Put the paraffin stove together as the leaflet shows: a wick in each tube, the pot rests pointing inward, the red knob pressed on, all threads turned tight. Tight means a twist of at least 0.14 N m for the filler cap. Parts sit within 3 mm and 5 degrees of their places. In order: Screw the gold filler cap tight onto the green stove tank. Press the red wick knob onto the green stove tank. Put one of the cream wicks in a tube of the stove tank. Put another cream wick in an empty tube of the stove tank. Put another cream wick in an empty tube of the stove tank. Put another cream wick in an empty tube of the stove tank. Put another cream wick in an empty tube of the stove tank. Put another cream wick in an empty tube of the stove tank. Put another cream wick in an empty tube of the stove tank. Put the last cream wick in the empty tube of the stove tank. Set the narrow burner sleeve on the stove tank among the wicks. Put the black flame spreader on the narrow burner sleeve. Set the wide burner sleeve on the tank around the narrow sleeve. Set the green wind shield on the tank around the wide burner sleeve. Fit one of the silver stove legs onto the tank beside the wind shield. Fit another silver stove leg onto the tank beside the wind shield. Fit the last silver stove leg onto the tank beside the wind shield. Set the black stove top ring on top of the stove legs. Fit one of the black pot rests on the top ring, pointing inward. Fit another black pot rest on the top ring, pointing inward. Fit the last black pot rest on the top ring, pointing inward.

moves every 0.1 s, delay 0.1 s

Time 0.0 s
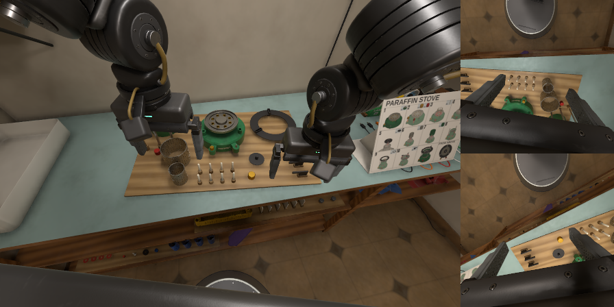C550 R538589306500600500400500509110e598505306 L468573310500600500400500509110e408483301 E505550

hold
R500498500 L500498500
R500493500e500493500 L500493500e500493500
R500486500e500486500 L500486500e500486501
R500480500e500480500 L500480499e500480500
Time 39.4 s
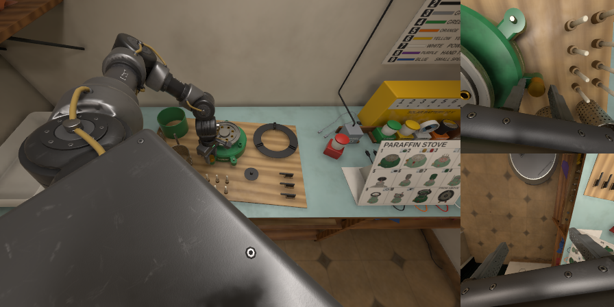C556 R605587244500600500469500595110e632502191 L477678364500600500446500416042e432566371 E543556

L501490501
L500479501
L498466500501499499500
L495458499501497499500
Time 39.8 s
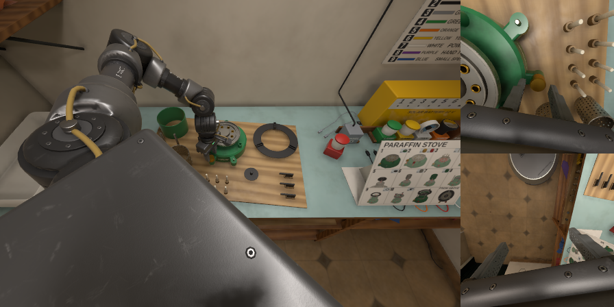C556 R605587244500600500469500595110e632502191 L477672364500600500446500416042e430564371 E543556

L487462500503493498500
L479472501505487496500
L467485502506480493500
L457495503508475490500
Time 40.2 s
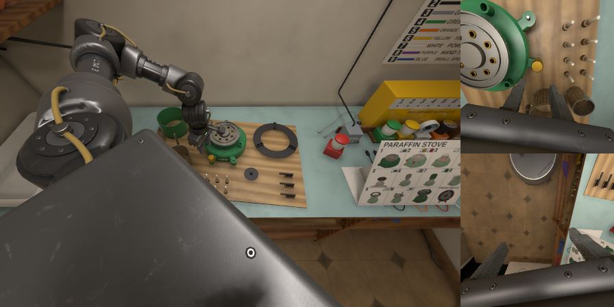C556 R605587244500600500469500595110e632502191 L470658365505600506458507409042e417556367 E543556

L451502503508472487500
L451504502507472486500
L452504502507472485500
L452504502506472483500
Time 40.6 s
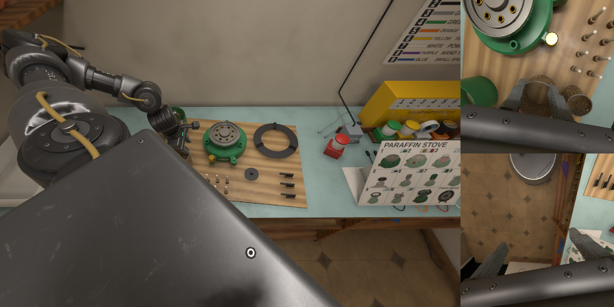C556 R605587244500600500469500595110e632502191 L448659366519595523506523403042e385554344 E543556

L452503503505473482500
L452503504504473481500e476480465
L450503504504474480500e488481480
L450504504503475479500e497487494
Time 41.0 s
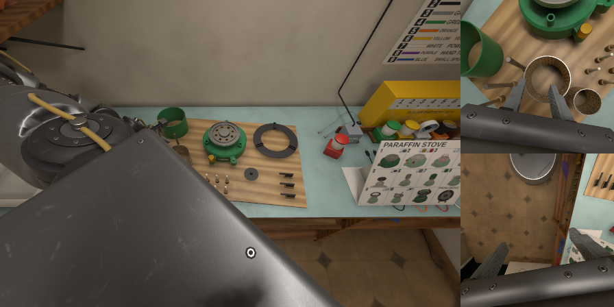C556 R605587244500600500469500595110e632502191 L430660367530588537544521413042e374549330 E543556

L455508506502477479500e506500510
L462513508502480481500e520515531
L475521511501486485500e532532547
L488530513501491489500
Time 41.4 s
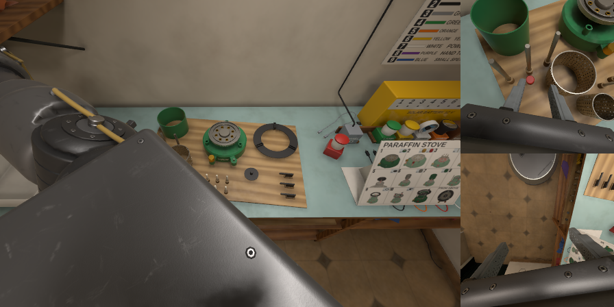C556 R605587244500600500469500595110e632502191 L411665371540576551575505434042e381551339 E543556

L502537514500495493500
L511539516e526547518
L512535513500499499500e516536507
L509528509e510527502
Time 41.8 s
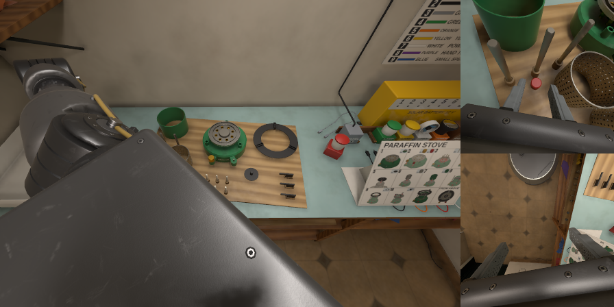C556 R605587244500600500469500595110e632502191 L413679376543573553578499437042e390566347 E543556

L505515505
L502505502
hold
hold
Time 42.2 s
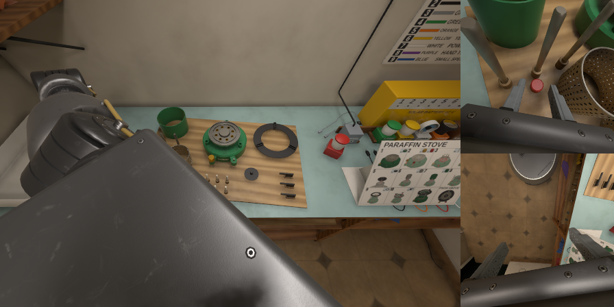C556 R605587244500600500469500595110e632502191 L414684378543573553578499438042e393573348 E543556

L502506501
L504511503e502510498
L505513504e502511497
L503511503e501510497
